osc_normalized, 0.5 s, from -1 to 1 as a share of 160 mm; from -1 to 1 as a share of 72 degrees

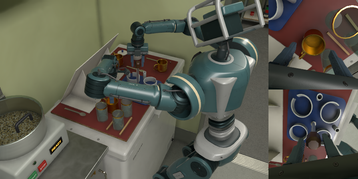R 485 21 186, 0 1 -100, -70 -71 0, 44. L 454 238 108, 0 1 -100, -77 63 1, 80. Base. Camera -396 878 1007, 56 -53 -63, -69 -72 -1

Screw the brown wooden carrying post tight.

[0.002, 0.003, -0.001, -0.002, 0.004, -0.103, 0.55, 0.000, 0.000, 0.000, 0.000, 0.000, 0.000, -0.45, 0.000, 0.000, 0.000]
